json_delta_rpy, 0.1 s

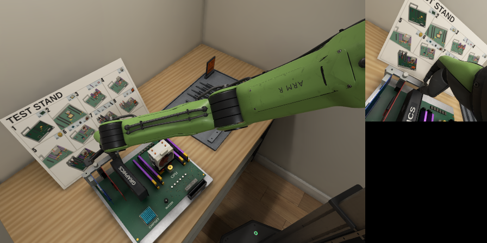R 466 -551 112, 0 0 -100, 28 -96 0, 7, tips 16 30 125, 16 61 126, 7 45 70, -10 41 62. Base. Camera 390 -117 730, -25 -57 -78, -91 41 0

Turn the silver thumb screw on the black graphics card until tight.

{"arm": {"thumb": {"thumb_x": -4.9, "thumb_y": 2.7, "thumb_z": 0.7}, "index": {"index_x": 4.8, "index_y": -2.4, "index_z": 0.9}}}
